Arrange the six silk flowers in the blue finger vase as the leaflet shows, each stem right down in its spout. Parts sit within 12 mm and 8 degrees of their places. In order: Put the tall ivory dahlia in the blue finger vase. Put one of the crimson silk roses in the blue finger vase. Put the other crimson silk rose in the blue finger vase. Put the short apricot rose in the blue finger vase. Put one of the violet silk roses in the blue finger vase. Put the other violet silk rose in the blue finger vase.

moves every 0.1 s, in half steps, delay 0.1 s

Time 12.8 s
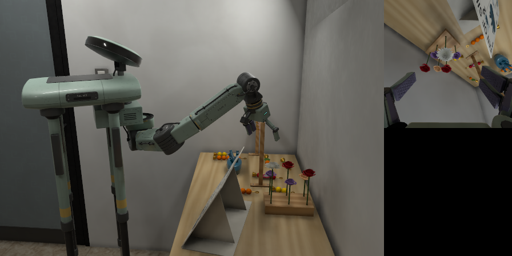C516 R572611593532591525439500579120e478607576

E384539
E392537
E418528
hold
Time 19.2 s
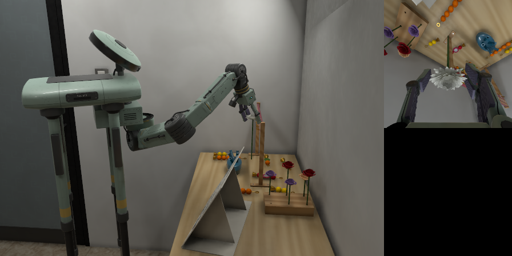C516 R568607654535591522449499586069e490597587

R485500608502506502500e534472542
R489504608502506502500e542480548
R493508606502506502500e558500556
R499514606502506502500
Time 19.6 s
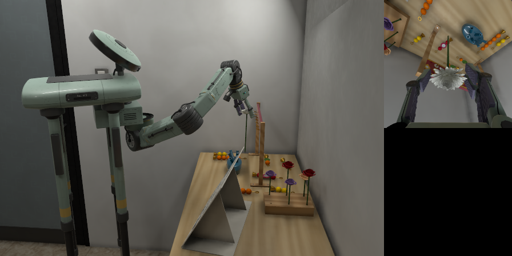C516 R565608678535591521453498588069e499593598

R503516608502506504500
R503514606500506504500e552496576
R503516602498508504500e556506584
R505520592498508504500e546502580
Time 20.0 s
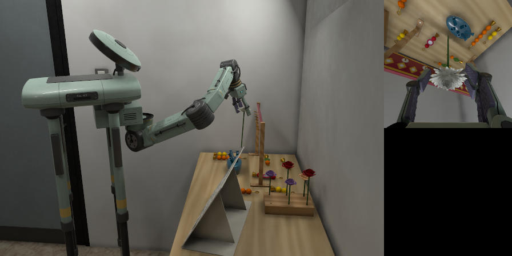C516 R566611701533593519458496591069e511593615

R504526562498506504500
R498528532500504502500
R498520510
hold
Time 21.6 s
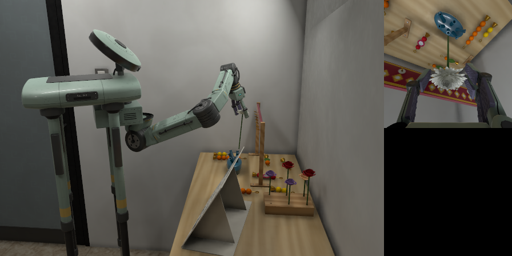C516 R566618709532593517461496592069e515595621

R496518500
R496518500
R496520500
R498522500
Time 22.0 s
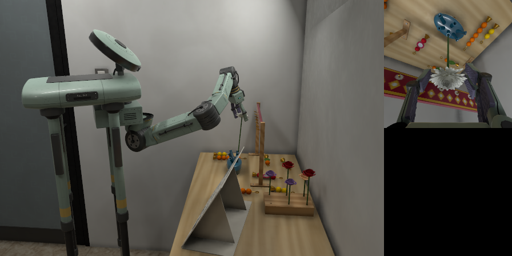C516 R565623709532593517461496592069e516597619

R498524500
R498528500e500506494
R498530500
R498528500
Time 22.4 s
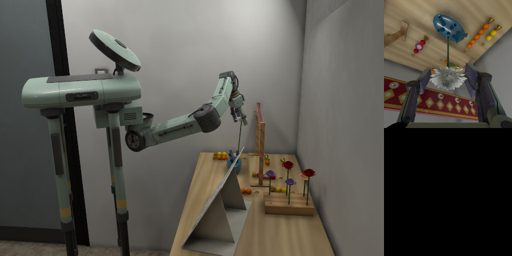C516 R565628709532593517461497592069e516599618

R498526500
R500514500
hold
hold
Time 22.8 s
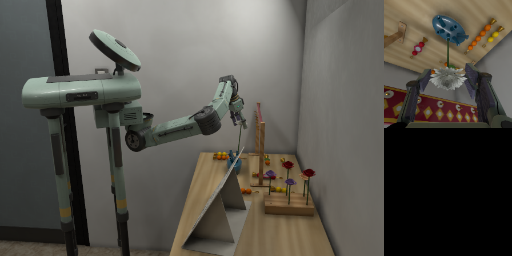C516 R564632709531593517461496592069e516601617

R500500500500500500514
R500500500500500500513
hold
hold
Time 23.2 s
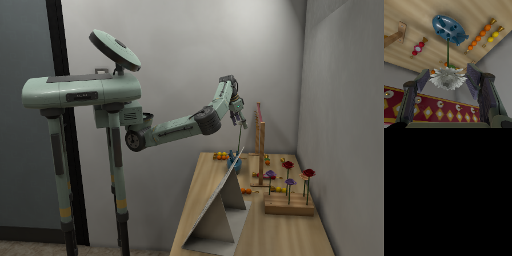C516 R564632709531593517461496592079e516601617

hold
hold
R492480498498500500504
R486458492498500500496
R480440484500500500500e484470494
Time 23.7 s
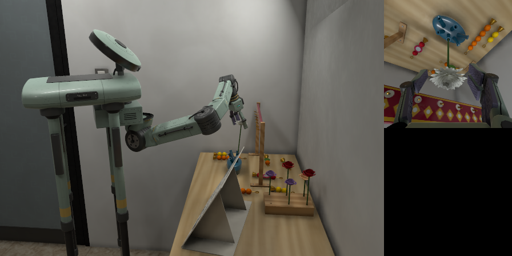C516 R564630709531594516461497592082e516600617

R478438470e478470484
R484454440500502502500e470484460
R495480408500504502500
R501498390500504502500
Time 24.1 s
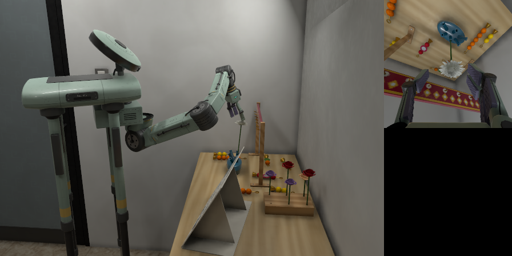C516 R560619702531594516462497592078e511595613

R505506388498504502500e458526426
R507510392498504502500e456522434
R509510392498506502500e456524440
R513510392498506502500e456524446
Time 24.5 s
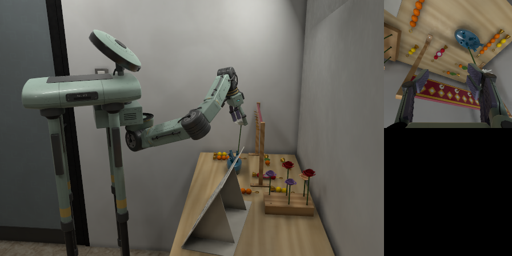C516 R560619678531594515465497593078e502601597

R519512390498506502500e458524452
R523514392498506502500e462520460
R531514392496508502500
R539516398496510502500
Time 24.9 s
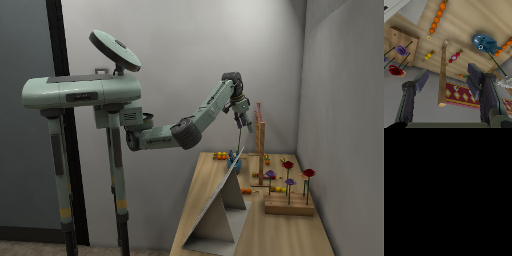C516 R565622651530594513469497595078e492607584

R547518406498510502500
R560518412498510502500e500506498
R570520418496510502500e510498508
R576520426496510502500e524498518
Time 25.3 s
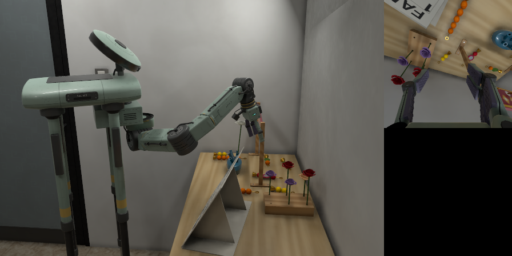C516 R576626631529595510476498597078e491610583

R582522432496512502500e532498526
R580528442496512502500
R574534452496510500500
R556538470
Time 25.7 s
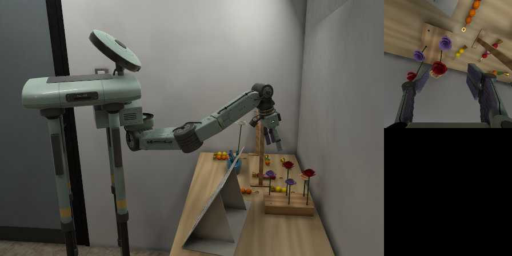C516 R593631616527596505484499599078e499610590

R534534488498504498500
R514520498
hold
hold
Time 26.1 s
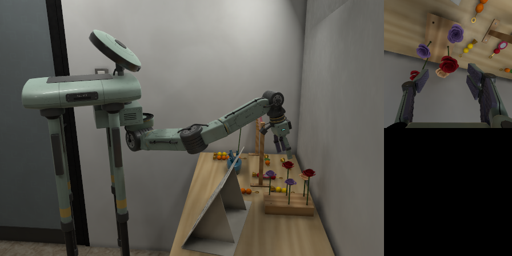C516 R599637614527596504486500599078e501613591

hold
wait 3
R500500502
hold
hold
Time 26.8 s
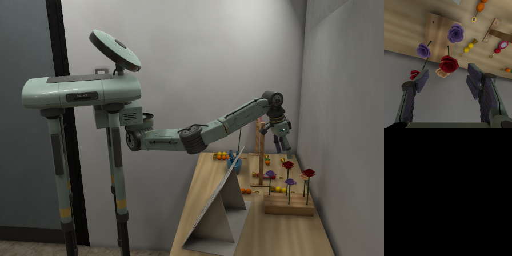C516 R599637614528596504486500599078e501613591

hold
R504514502
R508530502500500502490
R512544502e502514500
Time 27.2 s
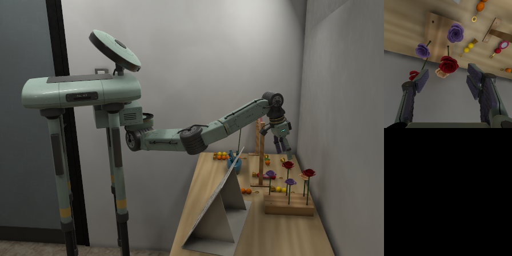C516 R600640614527596504486500599078e502614591

R514548502e500518498
R512542502
R510536502
R508530500
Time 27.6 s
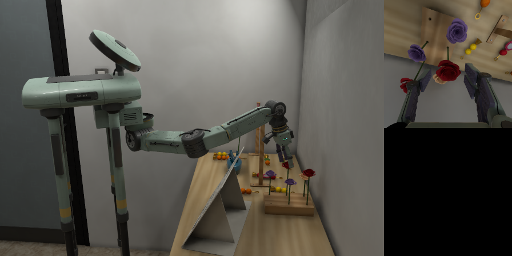C516 R603649615527596504486500599068e503618591

R506522500
R504512502
hold
hold
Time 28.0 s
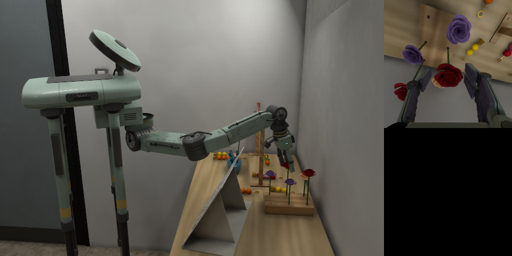C516 R604652615527596504486500599068e503620591

R500498500500500498479
hold
R500500498500500500500
hold
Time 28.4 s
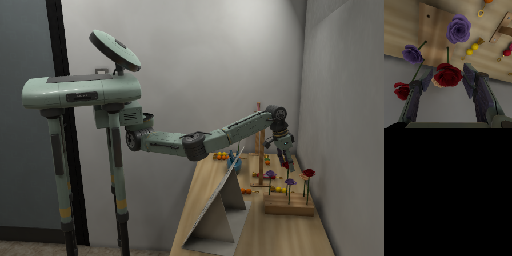C516 R604652615527596504486500599059e503620591

hold
hold
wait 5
R500502498
hold
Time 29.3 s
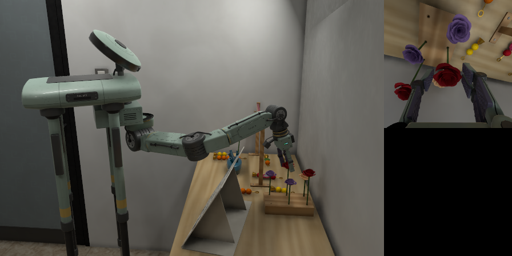C516 R604652615527596504486500599058e503620591

hold
R500488500
R500472500
R500456500
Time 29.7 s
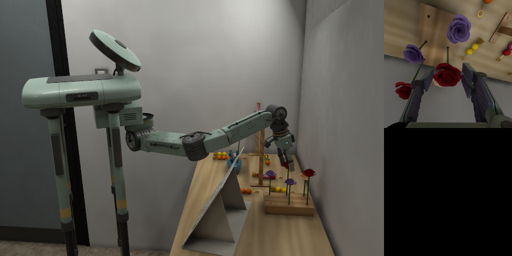C516 R604649614527596504486499599058e503619592

R500454500
R500458500
R500472500
R500484500
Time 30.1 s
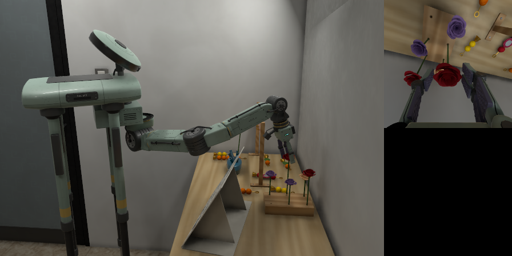C516 R604641614527596504486500599058e504614594

hold
hold
hold
R494482508502502500500e496484500
R486462518506504502500
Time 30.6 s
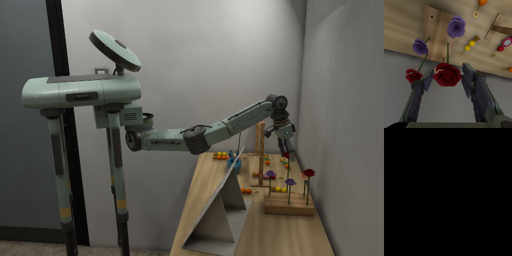C516 R604640614527596504486500599058e505614594

R462456536510506502500
R438464554514508502500
R420472558518508504500e462504462
R410476555518508504500e458506460
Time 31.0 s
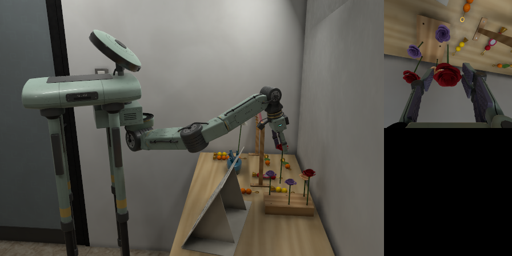C516 R594631624527596510492492599058e499612589

R406480555518508504500e456512460
R408484555518508506500e460514466
R412486564518508506500e472514476
R422486574516508504500e480510484
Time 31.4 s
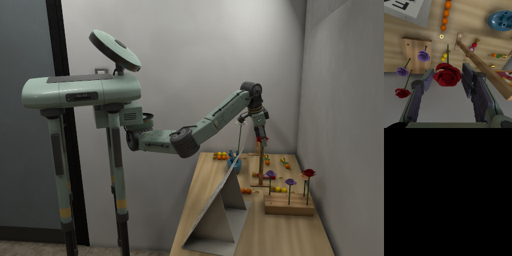C516 R573627636526594520499479598058e490614581

R436488584516508504500e492502494
R449490596516508506500
R465494604516508504500
R481500608514506504500e536500526
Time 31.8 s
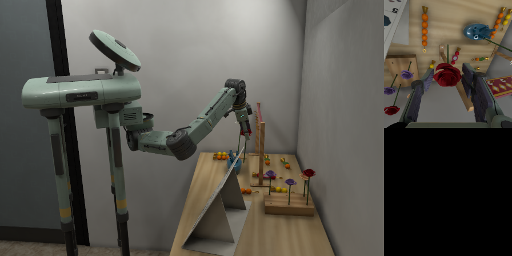C516 R561625652526593528505470595058e490614581

R495508606514506504500e538496530
R503518594512506502500
R506526564510504500500
R504528536506502500500
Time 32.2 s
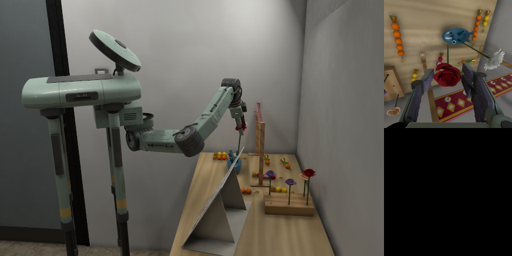C516 R560627676525590535511461591058e499615588

R502518514
R500506504
R500500500
hold
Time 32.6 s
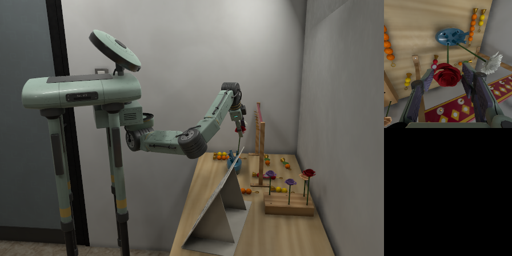C516 R560631679525589537511459591058e500616589

hold
R500508504
R500516508
R500520510
R500522510
R498528512
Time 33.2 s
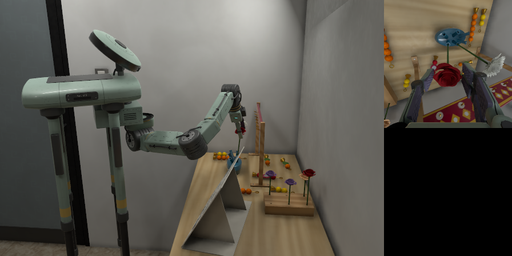C516 R560634681525589537511459591058e501618589

R500530514e500514496
R500530514e502510500
R498526512e502510500
R500516506e500508498
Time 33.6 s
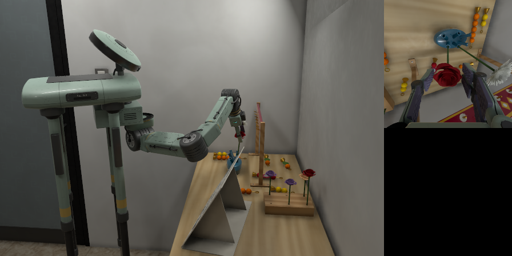C516 R560640683525589537511459591058e501621589

R500506502
hold
R500504502500500500500
R502504502500500500515
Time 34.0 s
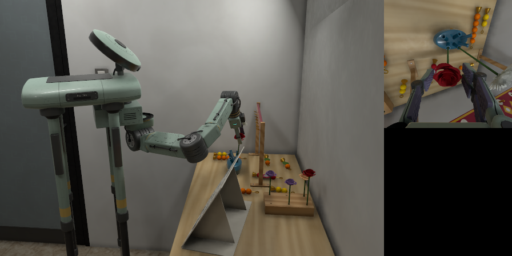C516 R560641684526589537511459591058e501621589

R502504502500500500512
hold
hold
hold
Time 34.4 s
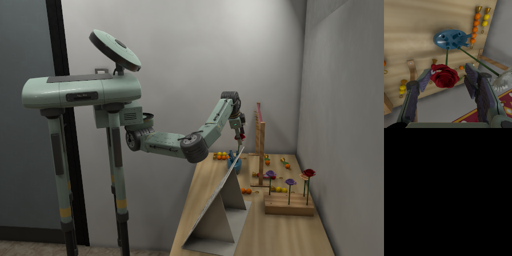C516 R560642684526589537511459591070e502621589

hold
R494480492500500500504
R488460482500500500508
R484444472
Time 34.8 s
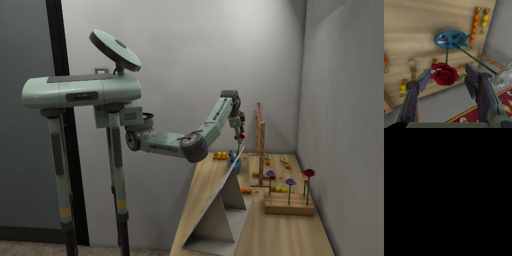C516 R559638682526589537511459591075e500620588

R484438462498500500500e478470486
R492446436494502498500e466468478
R500460412490502496500e460480472
R513472398488502494500e458490470
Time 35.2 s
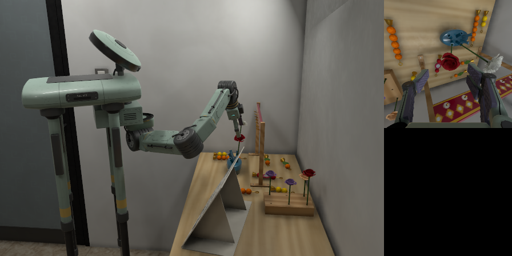C516 R557626669528590533511462592078e494614584

R521482394486502494500e460490474
R529488396484502494500e468494480
R537492398484502494500e476494486
R549498402486502494500e482494490
